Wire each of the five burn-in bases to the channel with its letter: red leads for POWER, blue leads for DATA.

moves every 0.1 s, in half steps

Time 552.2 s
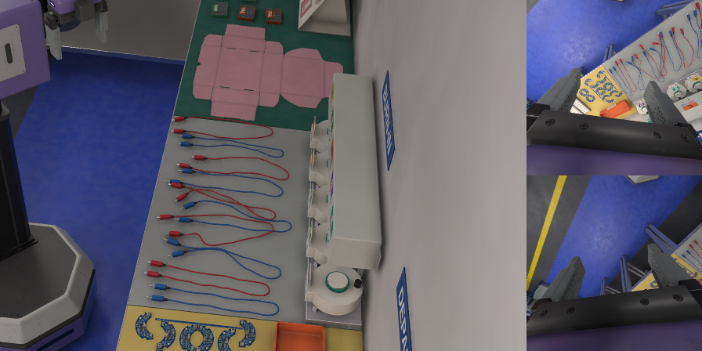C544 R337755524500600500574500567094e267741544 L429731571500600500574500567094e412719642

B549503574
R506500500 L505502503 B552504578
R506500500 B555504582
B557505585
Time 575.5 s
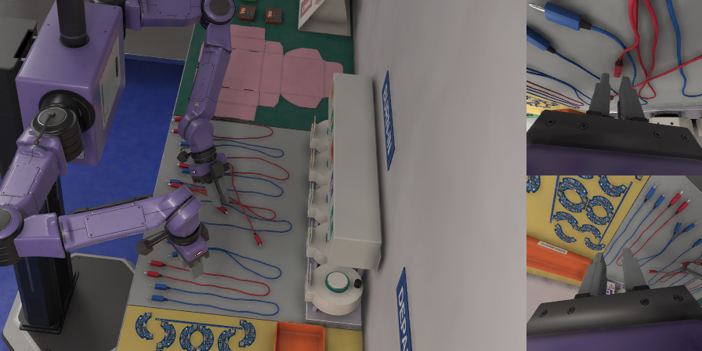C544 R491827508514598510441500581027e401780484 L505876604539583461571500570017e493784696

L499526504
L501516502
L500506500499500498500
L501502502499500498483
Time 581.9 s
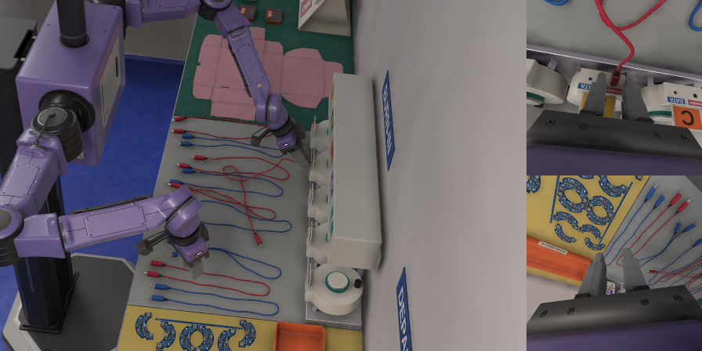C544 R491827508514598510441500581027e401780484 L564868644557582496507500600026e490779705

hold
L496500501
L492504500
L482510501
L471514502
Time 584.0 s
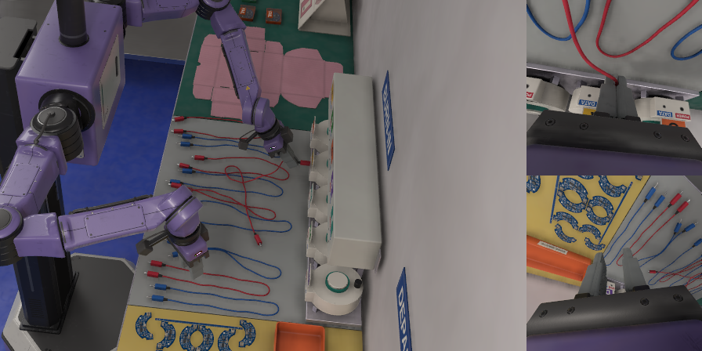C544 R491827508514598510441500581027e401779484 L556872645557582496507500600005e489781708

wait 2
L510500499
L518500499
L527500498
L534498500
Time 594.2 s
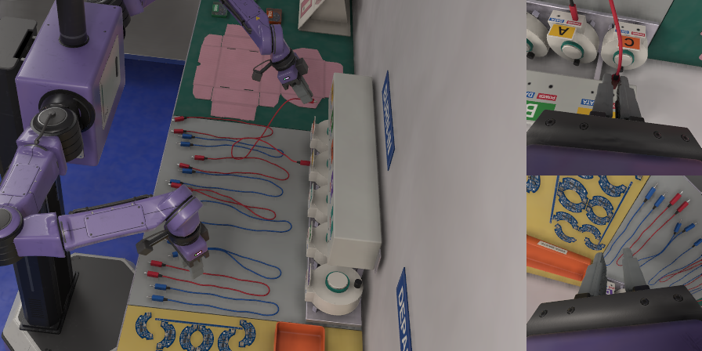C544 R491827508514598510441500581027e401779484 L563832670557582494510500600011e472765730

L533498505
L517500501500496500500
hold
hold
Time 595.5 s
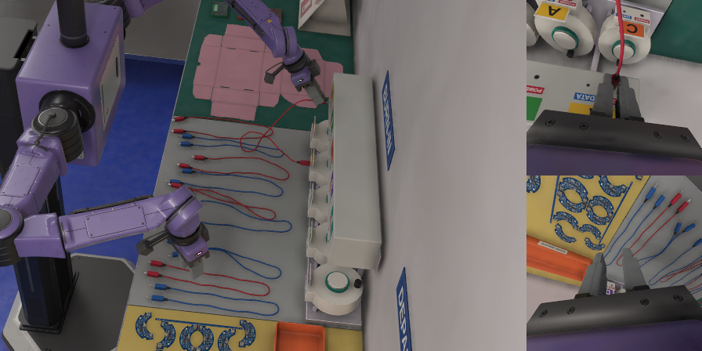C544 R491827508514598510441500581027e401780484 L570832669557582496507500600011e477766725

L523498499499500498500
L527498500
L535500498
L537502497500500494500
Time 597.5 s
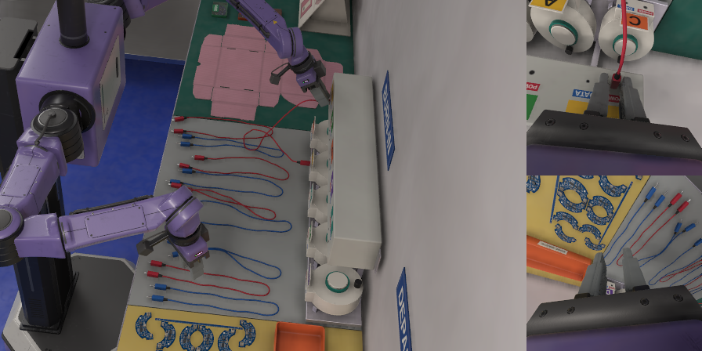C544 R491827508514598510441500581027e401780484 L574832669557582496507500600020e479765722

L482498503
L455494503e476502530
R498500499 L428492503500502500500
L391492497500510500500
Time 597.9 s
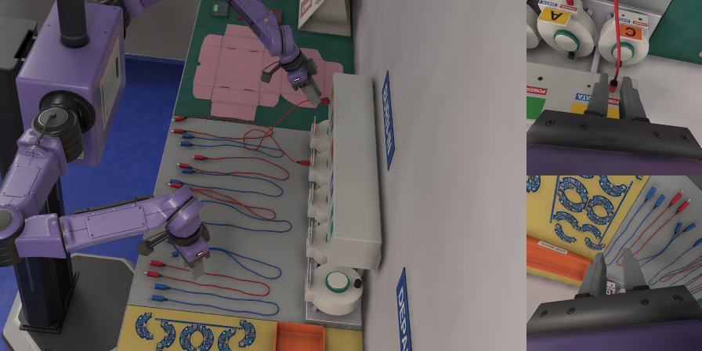C544 R491827508514598510441500581027e402780484 L566831670557582496507500600020e476765726

L365496488500520500500
L351506461501542502500
L353518435501564504500e437524554
L370532407502588508500e464526532
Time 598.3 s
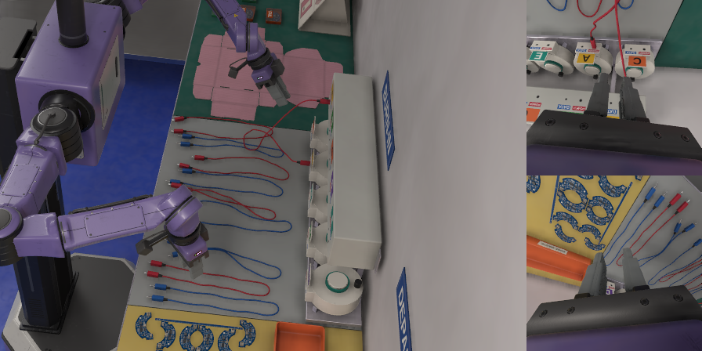C544 R490827508514598510441500581027e401780484 L542832663554582482532499595020e464766737

L386542392502602508500e489522512
L401548384504612507500e519514488
L406550382504614507504e537512476
L409548383506616505500e555514461
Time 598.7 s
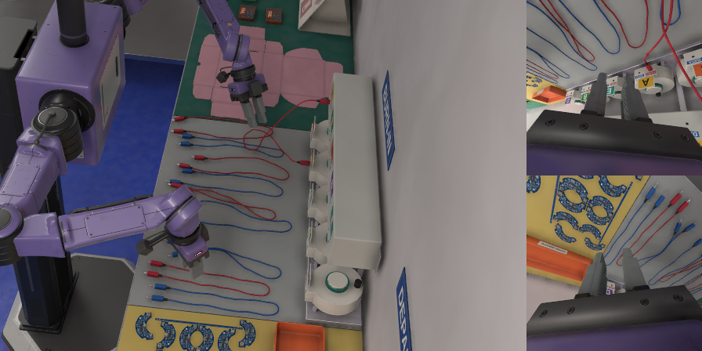C544 R491827508514598510441500581027e401779484 L525840644530585458582499558024e465769737

L409548385506616505500e569518444
L407548386505618503500e576522432
L409550390505616503500e580530418
L407550392504616501500e582536403
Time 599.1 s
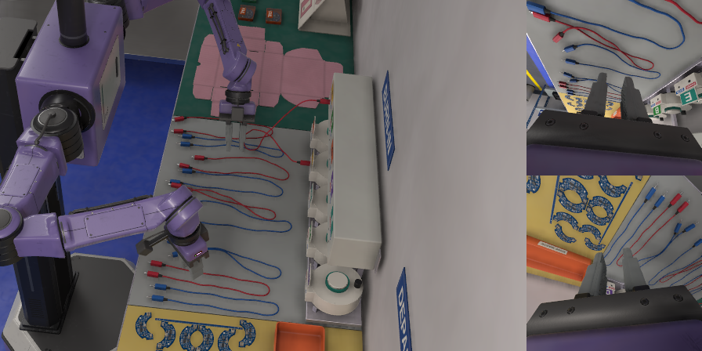C544 R490827508514598510441500581027e401780484 L510848626497587452600500494024e477773727

L408546396506614498503e579540389
L409546398506614498500e574544376
L412548401505614496500
L414548402503614497500
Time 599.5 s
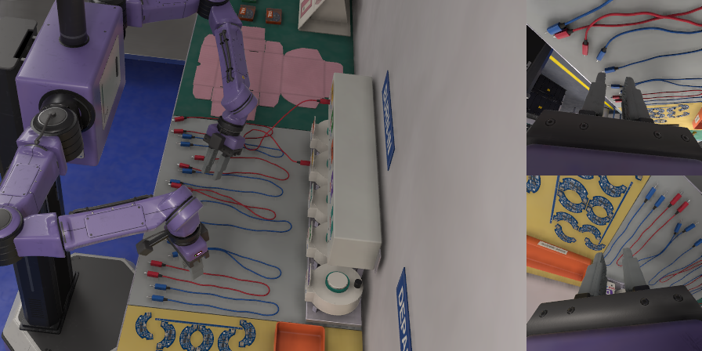C544 R491827508514598510441500581027e401779484 L495857608469589467574501433027e490780707

L420546407503614495500e539542344
L427540417502610493500e523542347
L440536432502604493500e508538360
L457534454500588494500e498530390
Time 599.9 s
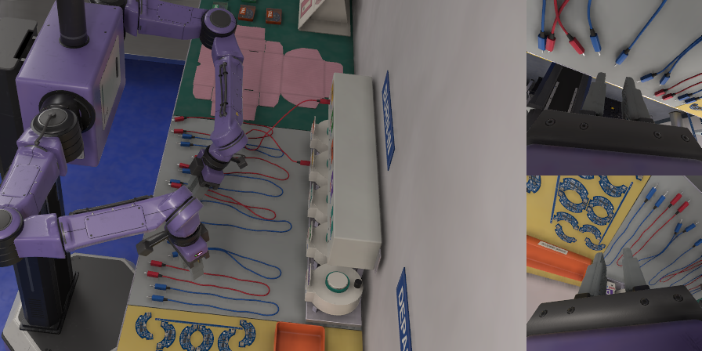C544 R491827508514598510441500581027e401780484 L483863595458591492519501402027e495787681

L476534474499568496500e493528421
L489532491499542496500
L498526499499522498500
hold
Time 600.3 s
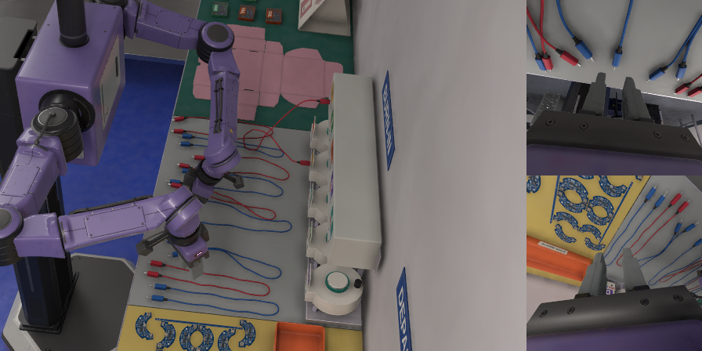C544 R491827508514598510441500581027e401779484 L481869593459591503494500400027e494791670

L501508502
L500502500
hold
hold
L500502500501500502500
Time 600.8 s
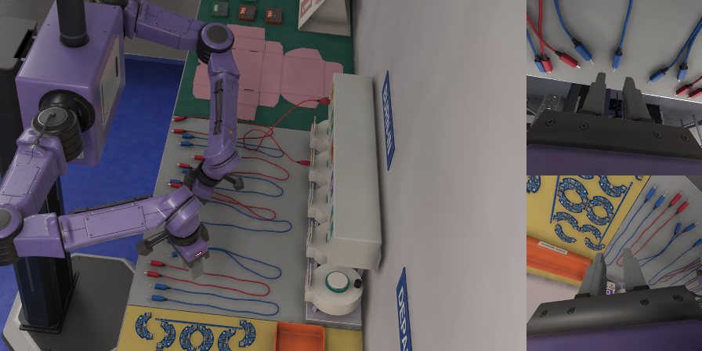C544 R491827508514598510441500581027e401779484 L481869593459591503493500400027e494791670

L502504501500500506497
L502514501500500515500
L504524499500500521500
L504536499501502525500
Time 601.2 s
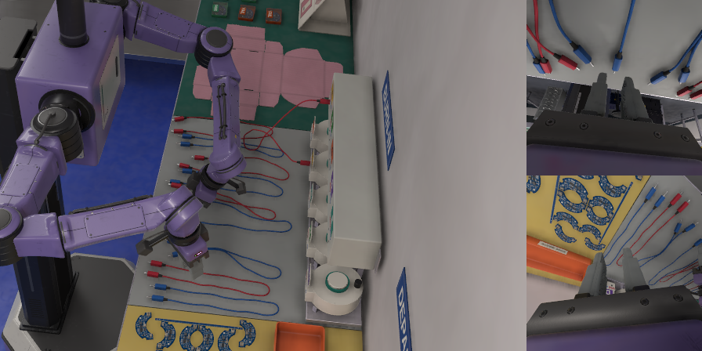C544 R491827508514598510441500581027e401779484 L481872593452588503493500400024e493794669

L506542498501502525500
L504542501501500518500
L502538499501500510500
L500526500
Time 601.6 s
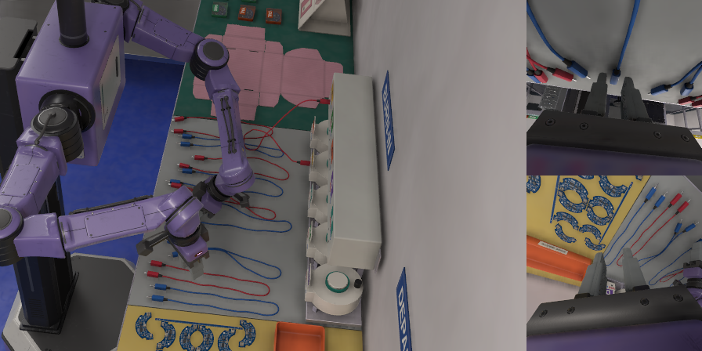C544 R491827508514598510441500581027e401779484 L482879592443582504493500400024e490801665

L500516500
hold
L501502502500500500476
L500500500
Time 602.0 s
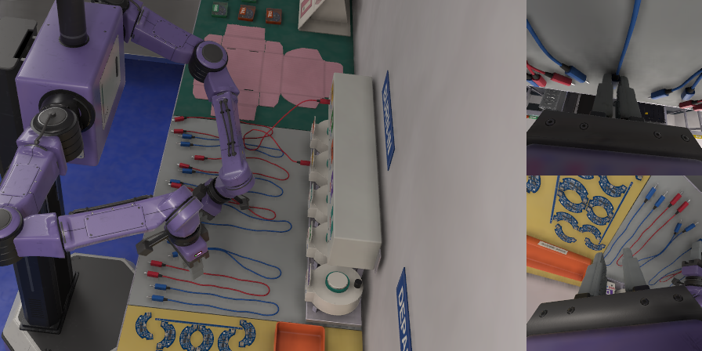C544 R491827508514598510441500581027e401779484 L482880592443582504493500400011e490802664

hold
L500500500
hold
L500492500
L500482500
L502456501500498500500e509482516
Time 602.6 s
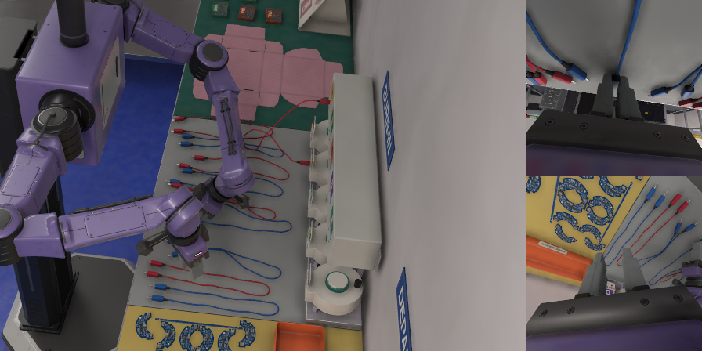C544 R491827508514598510441500581027e401779484 L482878592443582504493500400011e490801664

L503434503500494500500
L513424509500482500500
L524430516500466500500
L541452525501440502500
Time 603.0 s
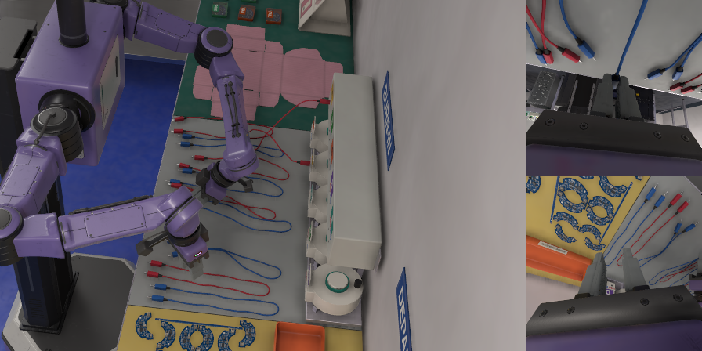C544 R491827508514598510441500581027e401779484 L484867594443582497505500400011e493795670

L556474533501420502500e506482611
L569490542501402502500e497490624
L576498546498394501500e487490631
L584500550498390501500e478482630
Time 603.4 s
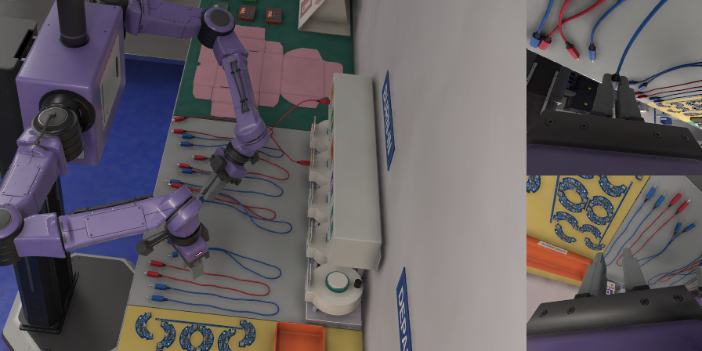C544 R491827508514598510441500581027e401779484 L496865601453582467558500418011e493792690

L586500551500390500500e472480617
L587500553500390500500
L587500553500390500500
L590500557499390498500e472454573
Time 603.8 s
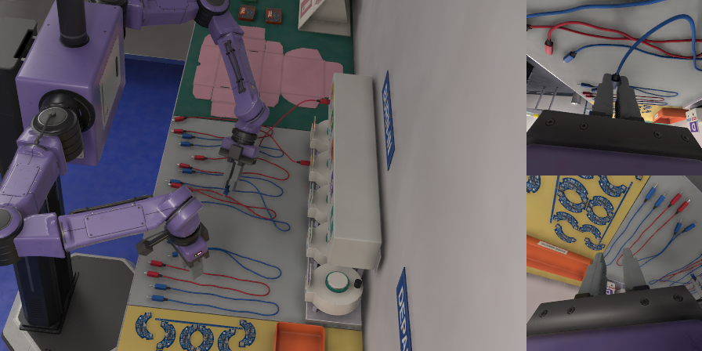C544 R491827508514598510441500581027e401779484 L511865610483582446595500470011e488788708

L589500559499390498500e478446552
L584498556500396500500e486436531
L576498552498404501500e497426505
L572500552500412500500
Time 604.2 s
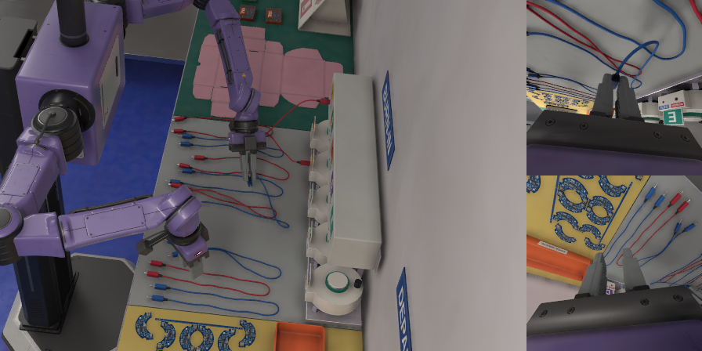C544 R491827508514598510441500581027e401779484 L523865618513582444597500523011e486778715

L568500553500414500500
L569500555500414500500
L572500558500406500500
L575500561499398498500
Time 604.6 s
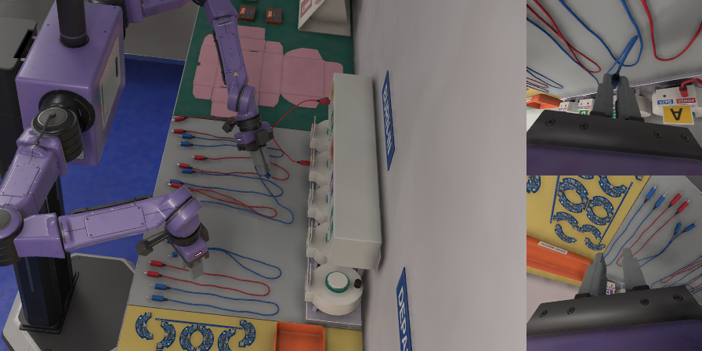C544 R491827508514598510441500581027e401779484 L536865628540582460570500572011e485775716

L575504557499394498500
L573508547499398498500
L567514530499414498500
L563518517502434499500
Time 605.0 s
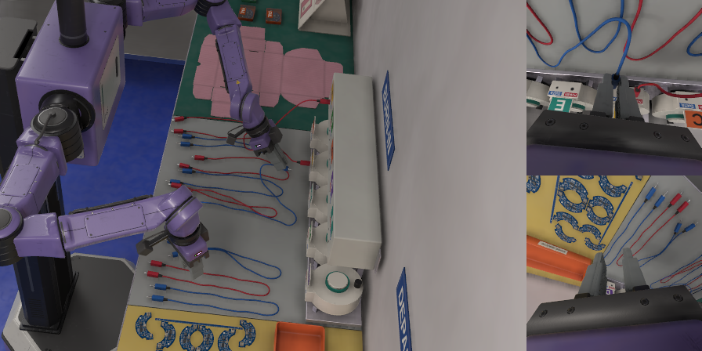C544 R491827508514598510441500581027e401779484 L548867636556582488521500598011e487781712

L550518506502458499500e520522454
L532514503500478500500
L515508500
hold
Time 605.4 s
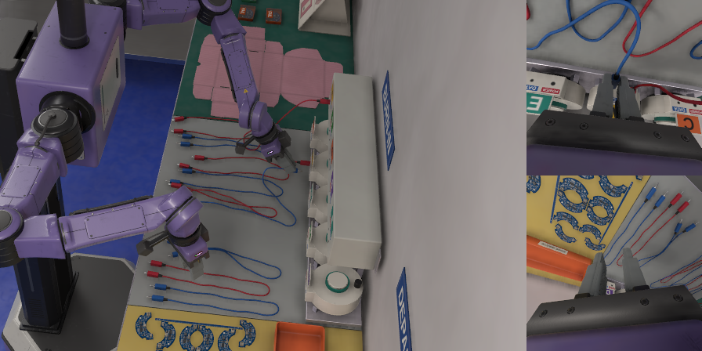C544 R491827508514598510441500581027e401780484 L553869636557582496507500600011e490784705

hold
L500500500
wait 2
L506500500
L514500498
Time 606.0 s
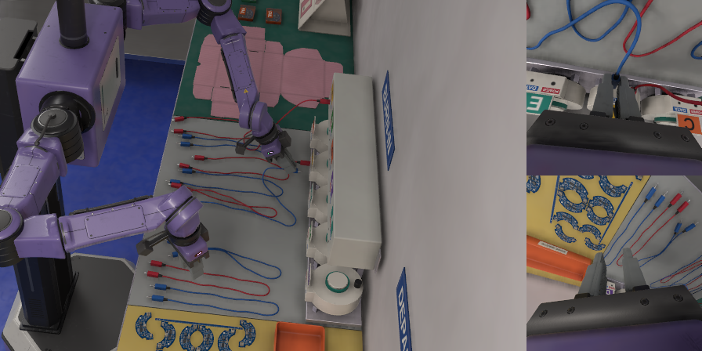C544 R491827508514598510441500581027e401780484 L554869636557582495507500600011e490784705

L520500498
L522500498
L520500498500498500500
L520500498
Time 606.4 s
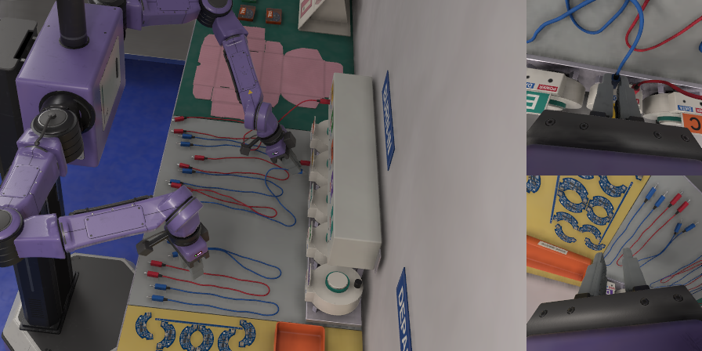C544 R491827508514598510441500581027e401780484 L557869636557582496507500600011e491784703

L523500499
L527500500
L531498499
L534498500
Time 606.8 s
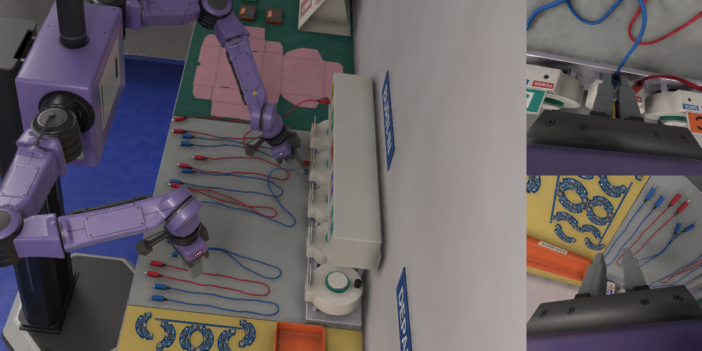C544 R490827508514598510441500581027e401780484 L561869636557582496507500600011e491784701

L535500500500500494500
L537502499498500488500
L534502500
L530502502500500492500
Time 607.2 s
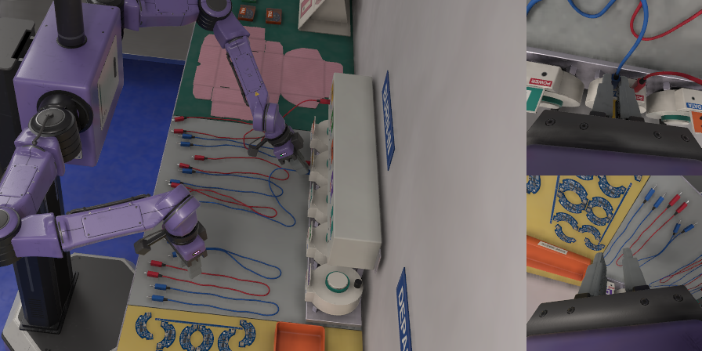C544 R489826508514598510441500581027e401780484 L562869635558581496507500600011e492785700

L530502502501500496500
hold
hold
hold
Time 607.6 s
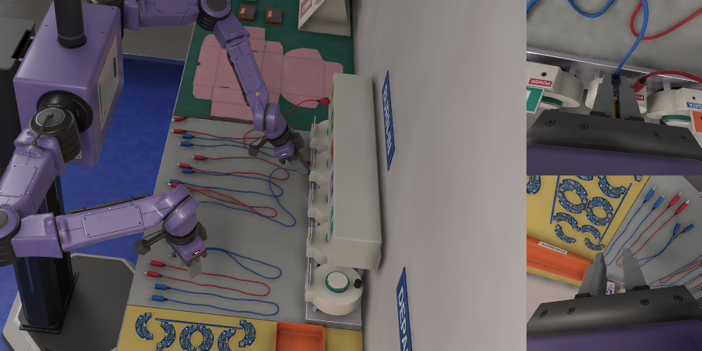C544 R489827508514598510441500581027e401780484 L562869635557582496507500600011e492785700

L515500502499500496500
L504500501499500498500e498506507
L502500499
L502500499500500500515
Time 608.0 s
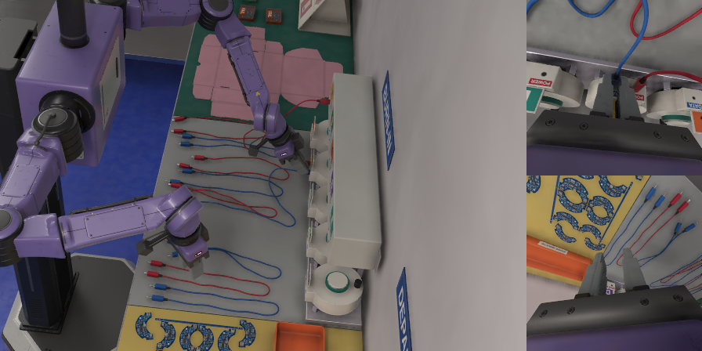C544 R491827508514598510441500581027e401780484 L562869635557582496507500600011e492785701

hold
hold
L502500499
hold
hold
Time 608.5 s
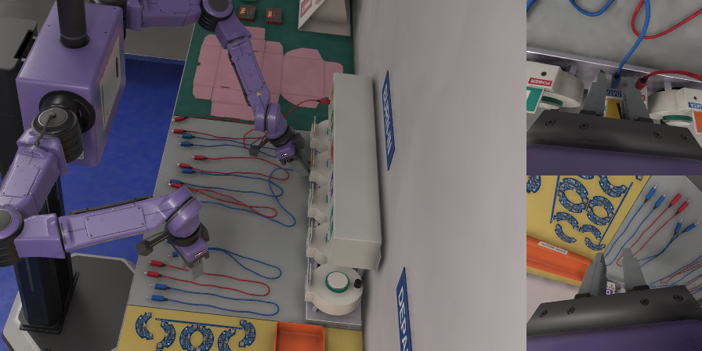C544 R491827508514598510441500581027e401780484 L563869635557582496507500600026e492785700

hold
L500490500
L496478501
L485456500
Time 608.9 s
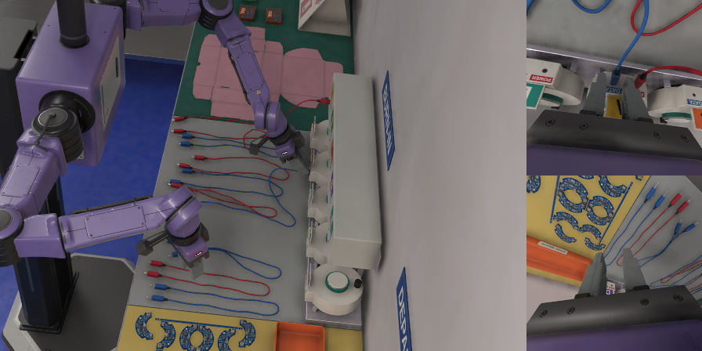C544 R491827508514598510441500581027e401780484 L563867636557582496507500600026e491784701

L467438501
L438438502500504500500
L415452500500510500500e480472552
L400474492501528502500
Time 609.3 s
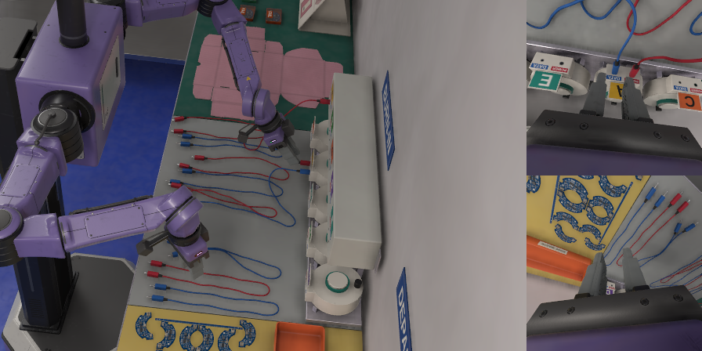C544 R491827508514598510441500581027e401780484 L552857636557582494510500599026e489778707

L397488483501548504500
L403502468502574506500
L406508459502594506500
L408512452504606507500e477490536
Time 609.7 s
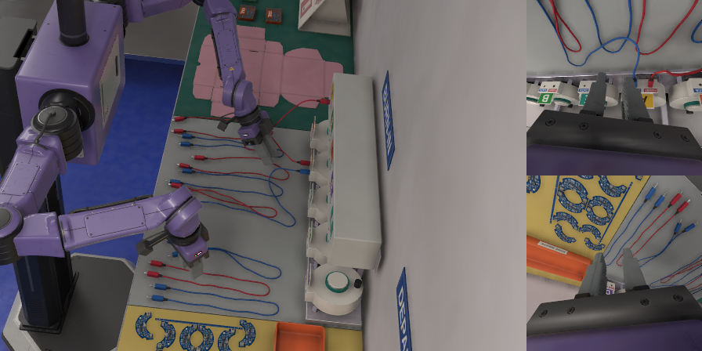C544 R491827508514598510441500581027e401779484 L536857630548584473550500586026e485776716

L406512451504612505500
L404514451506616505500
L405512453506616505500e503488495
L405512455506616505500e510506484
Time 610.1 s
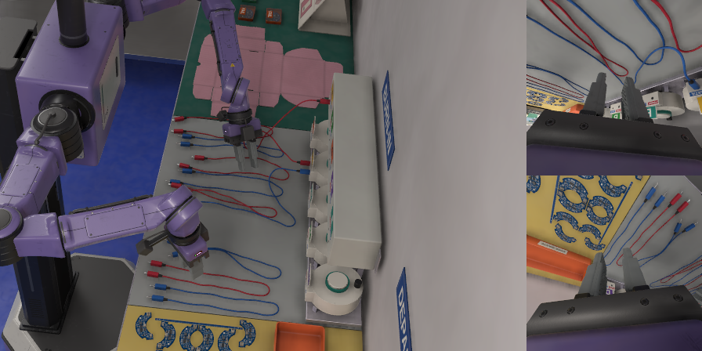C544 R491827508514598510441500581027e401780484 L520860623520586453593499537026e483773718

L404512458505616503500e512528484
L403512460505616503500e518538476
L404512464506616500500e523536464
L404512466506616498500e527534450
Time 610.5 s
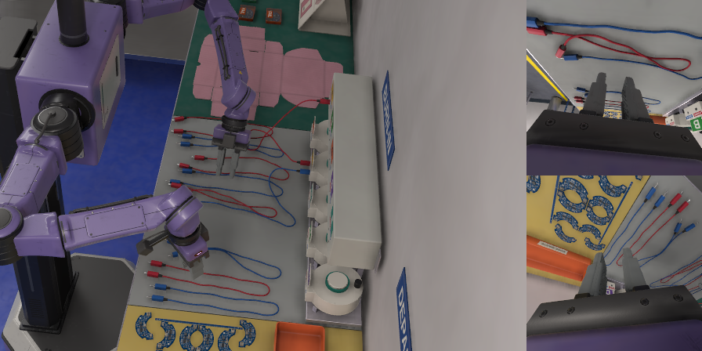C544 R491827508514598510441500581027e401779484 L504862616487588455596500472026e486778714

L407512467506616498500e530530439
L409510469505616496500e531526428
L415510473505614496500e531520416
L422510477505612494500e527516415
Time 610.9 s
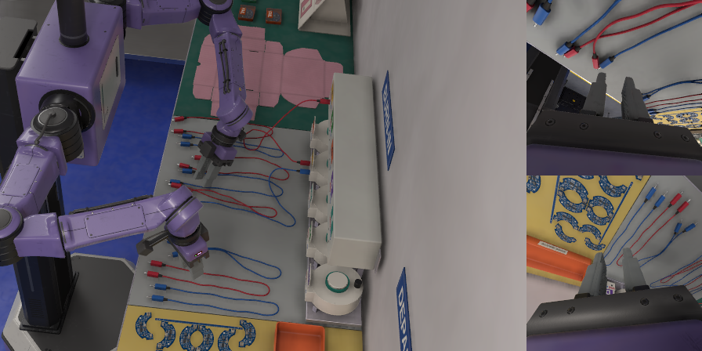C544 R491827508514598510441500581027e401779484 L491863612466590472564500423026e491783703

L437510483503606495500e522514414
L455518490501590496500e516514426
L474524495501570496500e509520441
L489526499501542498500e504520463
